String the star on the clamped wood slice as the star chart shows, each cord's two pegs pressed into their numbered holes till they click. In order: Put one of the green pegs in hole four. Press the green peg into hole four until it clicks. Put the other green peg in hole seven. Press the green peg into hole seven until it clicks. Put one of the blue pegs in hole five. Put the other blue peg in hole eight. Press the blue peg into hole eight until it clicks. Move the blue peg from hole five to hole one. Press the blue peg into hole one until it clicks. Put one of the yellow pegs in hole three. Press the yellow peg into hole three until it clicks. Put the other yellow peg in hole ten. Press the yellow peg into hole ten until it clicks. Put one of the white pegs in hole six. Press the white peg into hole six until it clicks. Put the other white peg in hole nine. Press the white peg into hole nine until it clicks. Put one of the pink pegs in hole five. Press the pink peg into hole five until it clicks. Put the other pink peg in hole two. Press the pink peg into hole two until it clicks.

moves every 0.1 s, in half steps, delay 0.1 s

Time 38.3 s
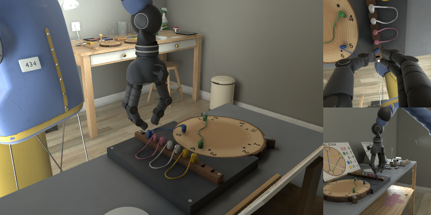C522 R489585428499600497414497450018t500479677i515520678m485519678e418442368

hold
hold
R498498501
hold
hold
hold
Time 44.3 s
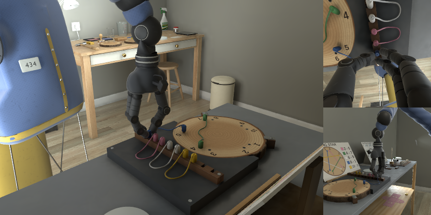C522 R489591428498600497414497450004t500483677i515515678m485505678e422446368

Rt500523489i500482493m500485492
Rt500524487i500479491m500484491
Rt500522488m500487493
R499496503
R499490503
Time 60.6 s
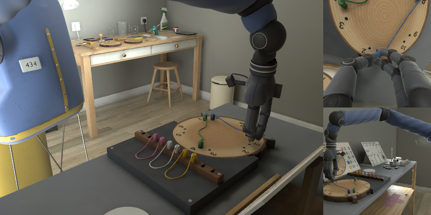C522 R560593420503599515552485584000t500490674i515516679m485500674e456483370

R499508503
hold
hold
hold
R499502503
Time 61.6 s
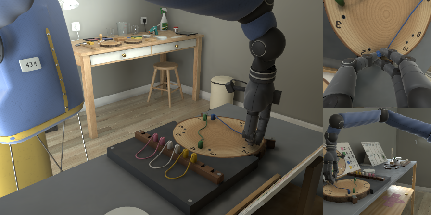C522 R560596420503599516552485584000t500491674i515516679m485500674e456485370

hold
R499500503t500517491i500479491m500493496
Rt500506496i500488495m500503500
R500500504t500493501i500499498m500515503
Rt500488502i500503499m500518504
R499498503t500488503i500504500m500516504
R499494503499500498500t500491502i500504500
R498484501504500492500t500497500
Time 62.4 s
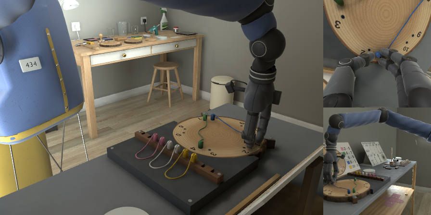C522 R560596420503599516552485584014t500481676i515518678m485516678e456485370

R495474498507500489500t500501500i500501500m500501500e470498464
R493470486507500489500
R494474483505500490500
R496484482504502494500
R496496489
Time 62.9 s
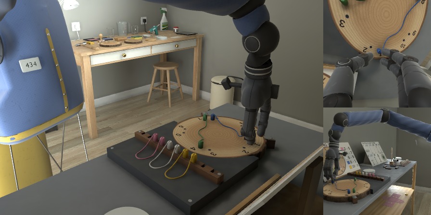C522 R559590417512597520551476583018t500479677i515520678m485519678e447484360

R498502494
R500506500
R499506503
R499504503
R499504503i500499500
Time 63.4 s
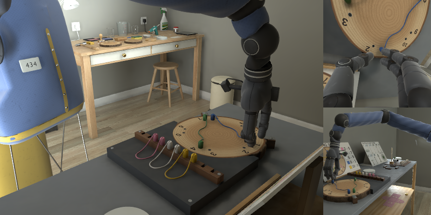C522 R559592416513597521551476582018t500479677i515520678m485519678e447485359

R499506503
R499508503
R501512502i500500501
R501514502
R499514503
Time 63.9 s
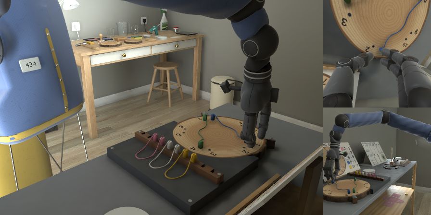C522 R559592416513597521551475582018t500479677i515519677m485519678e447486359

hold
R498512501i500501502
hold
Ri500500502
hold
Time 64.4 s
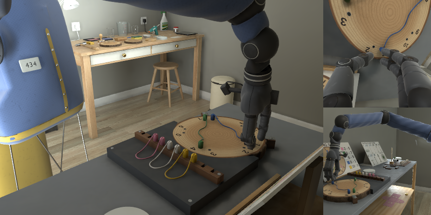C522 R559593416513597522551475582018t500479677i515520678m485519678e447487359

R499496503
R498478501
R485456495e488472502
R460442483494500502500i500500499
R434448467491502505500
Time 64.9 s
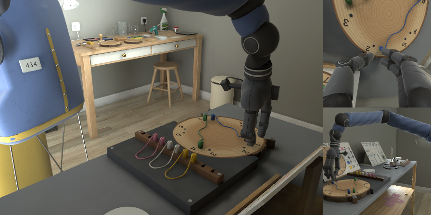C522 R557587415512597520551476583018t500479677i515520680m485520678e443480358

R413470456490504508500i500500499
R405488450490504508500e444476465
R401494447489504511500e443476468
R405498450489504511500e449480472
R412502454487504511500
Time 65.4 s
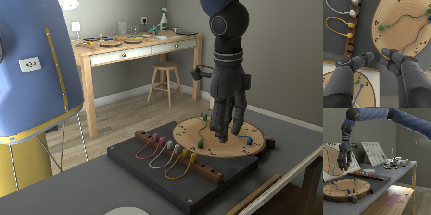C522 R535582403508599512555486582018t500479677i515520678m485520678e430474350

R429508464489504511500
R454514479493504509500
R477516489494502507500
hold
R497500503
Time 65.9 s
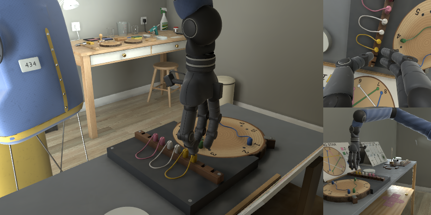C522 R519585394501600504558496581018t500479677i515520678m485520678e422472346

hold
hold
R501508502
R501518502501500502500
R499522503
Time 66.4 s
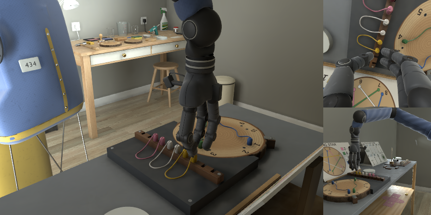C522 R519587394500600503558497581018t500479677i515520678m485520678e423473346

R499518503t500504500i500495500m500496500
R499514503t500505500i500494500m500495500e503510497
R499512503t500505500m500495500e501506497
R499506503t500505500i500494500m500495500
Rt500505500i500497500m500495500
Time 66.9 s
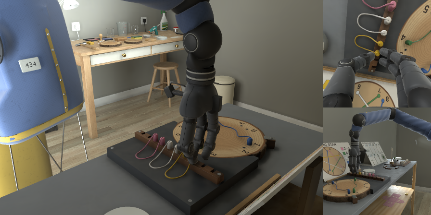C522 R519592394500600504558497581008t500484677i515515679m485515678e424475345

Rt500500499i500499500m500495500
Rm500494500
Ri500499499m500494500
Rm500494500
Rt500499500i500498499m500497499
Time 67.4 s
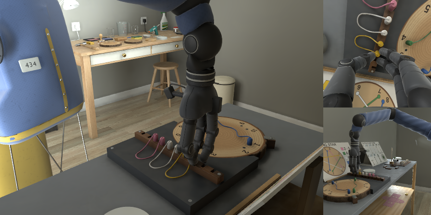C522 R519592394500600504558497581005t500484676i515515679m485508678e424475345

Rt500507497i500492497m500495497
Rt500512496i500488496m500493496
hold
Rt500510496
Rt500510496i500488495m500496498
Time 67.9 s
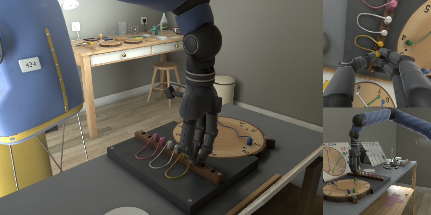C522 R519592394500600504558497581000t500487675i515514679m485501676e424475345

hold
Rt500506498i500492497m500502500
R499498503499500498500t500498500i500500498m500512502
Rt500492501i500505499m500516502
Rt500491501i500506499m500517502
R501494502t500492501i500506500
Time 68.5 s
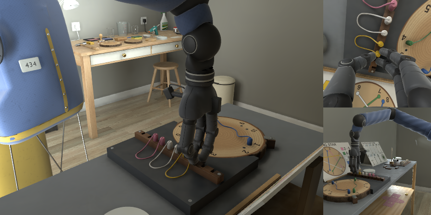C522 R519592394501600504558497581009t500483676i515516678m485512677e424475345

R501492502t500497501i500503501
R499488503t500501500
R499482503t500501500i500499500
R499476503
R499476503
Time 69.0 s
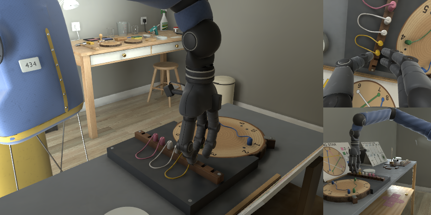C522 R519589394501600504558497581019t500479677i515520678m485520678e423473345

R499484503
hold
hold
hold
R501504504
R503512503
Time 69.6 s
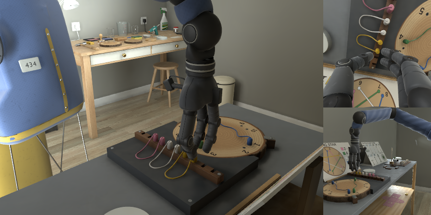C522 R519587394501600504558497581019t500478677i515520678m485520678e422473346

R503516501
R501514502t500505500i500496500m500497500
R499510503500502500500i500495500m500496500
R499506503t500505500m500496500
R499502503500500500500t500505500i500495500m500496500
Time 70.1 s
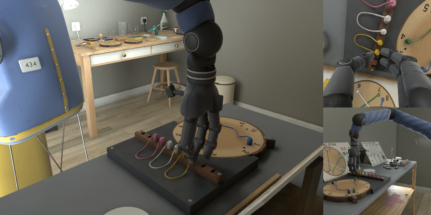C522 R519591394500600504559497581012t500483677i515516678m485517678e424475345

R499500503t500505500i500495500m500496500
Rt500501500i500499500m500496500
Ri500500499m500496500
Rm500496500
Rm500496500
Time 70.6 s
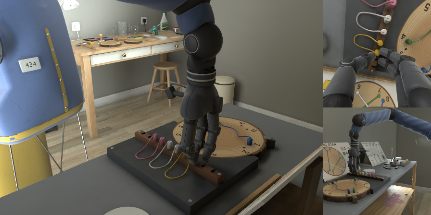C522 R519592394500600504558497581007t500485677i515515679m485513678e424476345

Rm500495500
Rm500495500
Rm500495500
Rm500495500
Rt500510496i500493498m500494497
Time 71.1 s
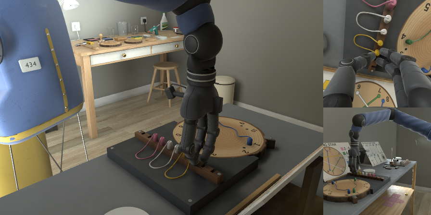C522 R519592394500600504558497581004t500485677i515516678m485506678e424476345

Rt500520491i500486495m500488494
Rt500523489i500483493m500487492
Rt500514493i500487495m500496496
Rt500500498i500497498m500510501
Rt500490501i500503500m500516503
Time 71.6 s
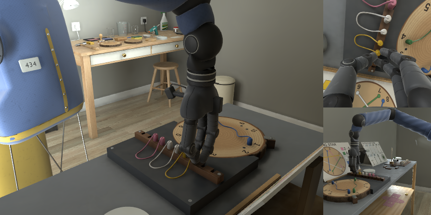C522 R519592394500600504558497581000t500490675i515516678m485500675e424476345

Rt500489502i500503500m500518503
R499496503t500489502i500504500
R499494503t500496501i500502500
R499488503
R499482503t500501500
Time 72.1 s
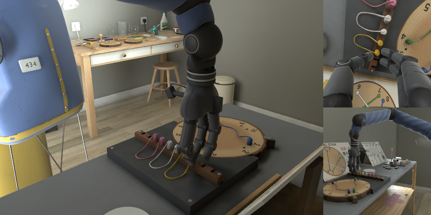C522 R519591394500600504559497581019t500478677i515520678m485520678e424475345

R499476503e498486507
R499474503
R499482503
hold
R501498502
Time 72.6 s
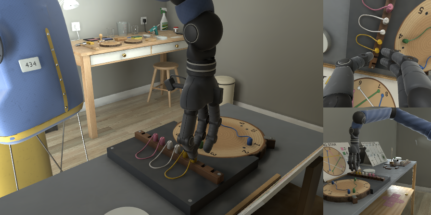C522 R519587394501600504558497581019t500478677i515520678m485520678e423472346

hold
hold
hold
R497504503
R497512503
R496516501
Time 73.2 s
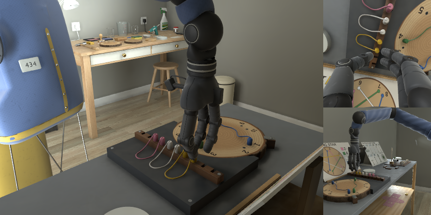C522 R519588394500600504559497581019t500478677i515520678m485520678e423473346

R499514503t500505500i500496500m500496500
R499510503t500506500i500495500m500495500
R499508503t500506500
Rt500506500i500495500m500495500
Rt500506500i500495500m500495500
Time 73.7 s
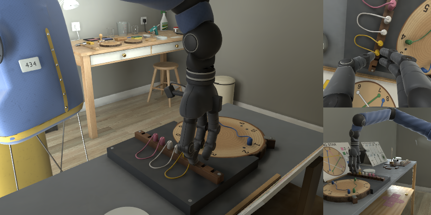C522 R519592394500600504559497581009t500484677i515516678m485516678e424475345

Rt500501500i500500499m500495500
Ri500500499m500495500
Rt500499499m500495500
Rm500495500
Rm500495500
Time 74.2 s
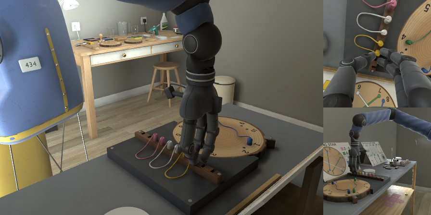C522 R519592394500600504559497581005t500485677i515516678m485508678e424475345

Rm500495500
Rt500510496i500493498m500494497
Rt500520491i500486494m500488493
Rt500526486i500480491m500484490
Rm500486492
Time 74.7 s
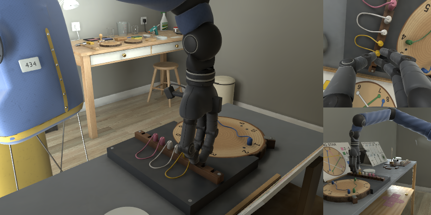C522 R519592394500600504559497581000t500488676i515516678m485501676e424475345

Rt500522488
R499494503m500488494
R499486503
R500470504
R503454507
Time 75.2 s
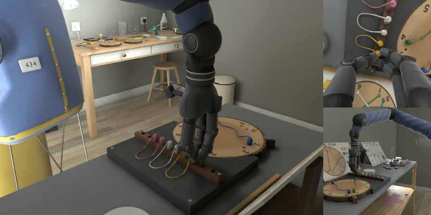C522 R519590394500600504559497581000t500490675i515516678m485499675e423474345

R521448527e514476525
R548454555504500499500e539482541
R560478580508500499500e557502543
R551510590508500499500e559522532
R532532569507500497500e543534512
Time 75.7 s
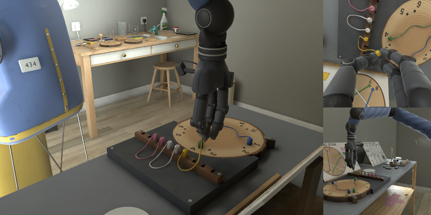C522 R529581407501600508558493581000t500490675i515516678m485499675e433471355

R513540534509500497500e517540489
R500534511
R496514501503500497500
hold
hold
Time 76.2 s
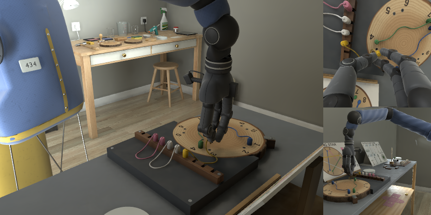C522 R532589413502599512558489580000t500490675i515516678m485499675e435477353

hold
R499510503504500500500
R497520503
R496520501503500501500
R497514503
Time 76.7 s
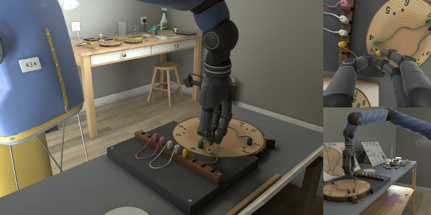C522 R532591414503599515558487580000t500490675i515516678m485499675e435479351

R500510504
R500508504
hold
hold
hold
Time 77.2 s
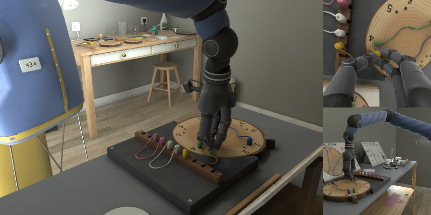C522 R532594414502599515558487580000t500490675i515516678m485499675e436481351

R499502503
R499504503500498500500
R499506503
R501506502
hold
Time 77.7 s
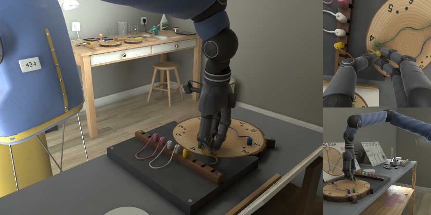C522 R532595414502599515558486581000t500490675i515516678m485499675e436482351

R499502503
hold
hold
R499500503t500516492i500484494m500491495
R500498504t500506498i500494499m500497499
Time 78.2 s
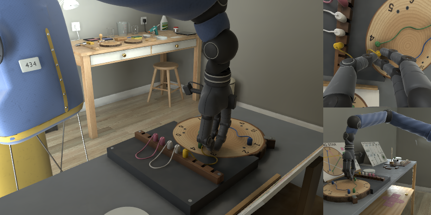C522 R532595414502599515558486581000t500490675i515516678m485499675e436482351

Rt500499500i500501500m500501500
Rt500498500i500502500m500502500
R501498502t500497499i500503499m500503499
R499494503501500497500t500496500i500504500m500504500
R497482503504502492500t500494501i500506500m500515502
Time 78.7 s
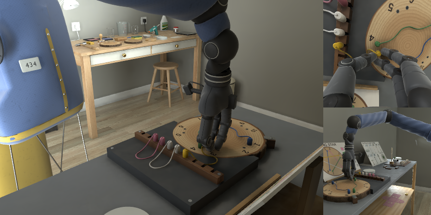C522 R532595414503599516558486581002t500486675i515520678m485503675e436482350

R495474498505502485500t500494502i500503500m500515503
R491474486507502485500t500495501i500499499m500513502
R490478480506500487500i500496500e454506464
R495488481504500492500m500504501
R496496489t500499500
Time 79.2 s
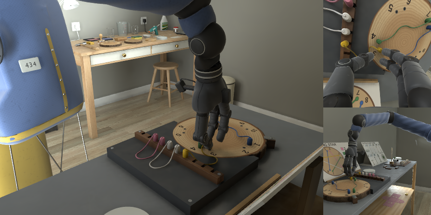C522 R530590411514597520556476579017t500480676i515521678m485518677e426483343

R498504494t500499501
R498506501
R499506503
R499504503
R499506503
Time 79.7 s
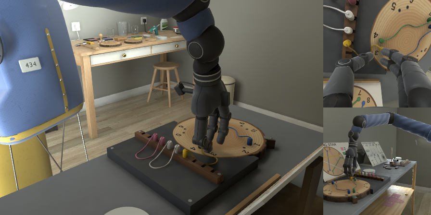C522 R530592409514597520556475579018t500479677i515520678m485519678e424484341

R499508503
R501510502
R501512502
R499512503
R498514501i500501501
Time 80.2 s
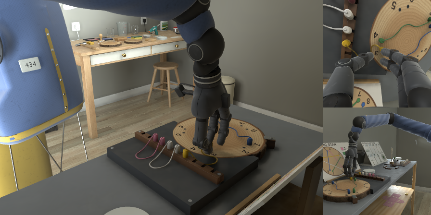C522 R530593409514597521556475579018t500479677i515519677m485519678e425485340

hold
hold
R497484503
R494462502496500501500i500501502e495474508
R478442491491500505500i500501501e488454515
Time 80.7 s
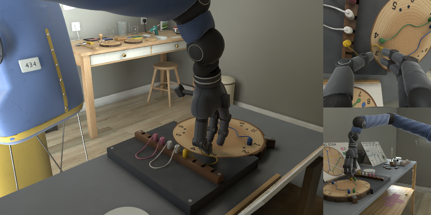C522 R530590409514597520556475579018t500479677i515520678m485520678e424483341

R457438477486500509500e482448515
R440458465485500512500i500499499e475458507
R433488457484500514500e477472502
R450510468484500514500e500482511
R473518484485500512500e523488521
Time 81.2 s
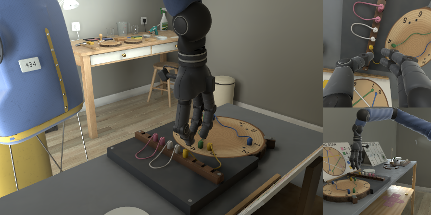C522 R516583400504600508558491581018t500479677i515519678m485520678e418473343

R489514498490500508500
hold
hold
hold
hold
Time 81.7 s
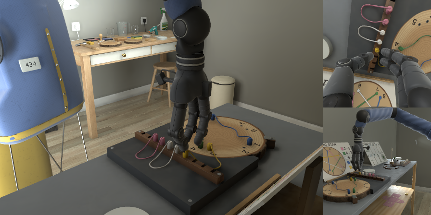C522 R514585399501600504558496581018t500479677i515519678m485520678e420471345

R501508502499500503500
R501518502
R499522503
R499520503t500505500i500496500m500496500
R499516503t500506500m500495500
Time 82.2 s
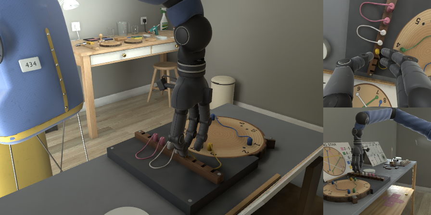C522 R514589399500600504558497581018t500479677i515519678m485520678e422473345

R499512503t500506500i500496500m500495500
R499506503t500506500i500495500m500495500
Rt500506500m500495500
Rt500500499i500501500m500495500
Rt500499499i500501499m500495500
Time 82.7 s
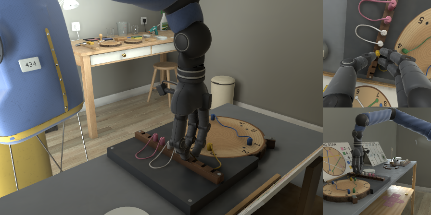C522 R514592399500600504558497581005t500486678i515516679m485512678e423475344

Rm500495500
Rm500494500
Rm500494500
Rt500505498i500497499m500497498
Rt500515494i500489496m500491495
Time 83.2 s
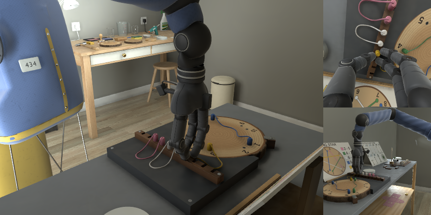C522 R514592399500600504558497581002t500485676i515517678m485504678e423475344

Rt500523489i500482493m500485491
Rt500523488i500480492m500484492
hold
hold
R499490503i500479492
